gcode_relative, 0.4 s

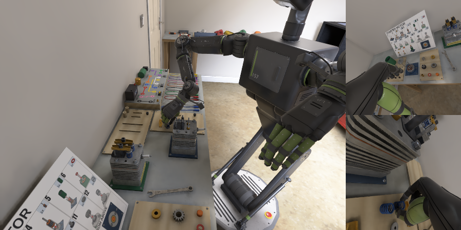R 433 -229 26, 13 -28 -95, 94 35 3, 8, tips 15 30 124, 15 62 126, 6 44 71, -10 40 63, -21 39 57. L 405 344 339, 0 0 -100, -100 0 0, 96, tips 15 12 123, 21 -106 124, 4 -106 125, -13 -107 122, -28 -104 102. Base. Camera 780 530 652, -36 -74 -56, -90 43 2

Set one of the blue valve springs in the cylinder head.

T1 G91 G1 X0.4 Y-0.4 Z2.3 A0.0 B0.0 C0.0 S0.0
T1 M100 (middle) 0.1 0.2 -2.5
T1 M100 (ring) 0.1 -0.1 -2.6
T1 M100 (little) -0.6 -0.1 -1.5
